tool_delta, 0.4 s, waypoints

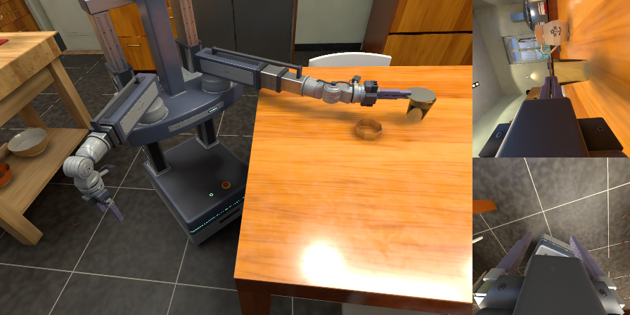R -499 782 541, 0 100 0, -86 0 51, 80. L 533 538 800, 98 -2 -20, 2 100 0, 2. Camera 1416, -5 70 71, 100 7 0

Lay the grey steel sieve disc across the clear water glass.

R500500500 L500506504497500501498
